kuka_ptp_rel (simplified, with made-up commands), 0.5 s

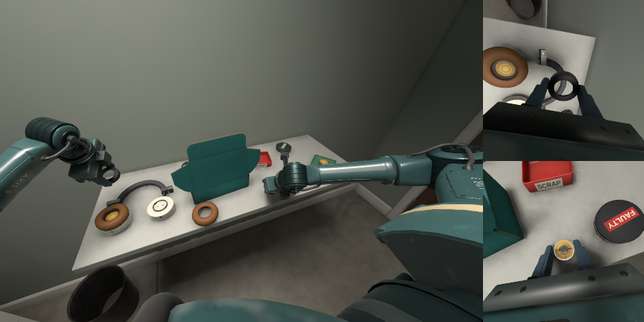R joints 70 69 -95 119 -145 62 80, 473 -319 22, 57 -12 -82, -21 -98 0, 38. L joints 68 29 -53 76 -130 88 116, 642 203 136, 42 -2 -91, 90 -15 42, 55. Torso joints 357. Base. Head -23 38. Camera 109 -34 498, 73 -31 -61, -39 -92 0

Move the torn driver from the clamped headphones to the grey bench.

R: PTP_REL {A1 -0.02, A2 0.04, A3 0.00, A4 0.03, A5 -0.05, A6 -0.03, A7 0.00}
R: GRIP(55.2)
L: GRIP(46.3)
